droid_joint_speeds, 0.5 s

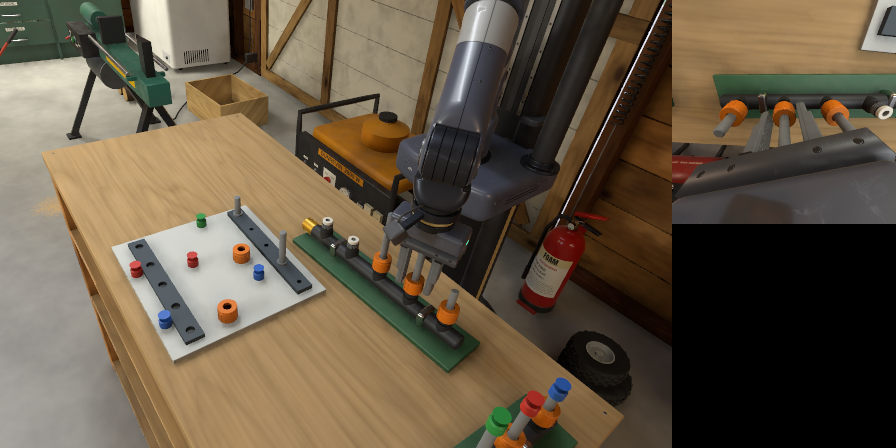R joints -33 46 81 0 53 -168, 469 270 78, 0 -1 -100, 37 -93 0, 37. Torso joints 520. Base. Camera 928 588 577, -53 -60 -60, -79 60 10

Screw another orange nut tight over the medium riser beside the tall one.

[0.00, 0.00, 0.00, 0.00, 0.00, -0.01, 1.00, 0.000, 0.000, 0.000, 0.000]
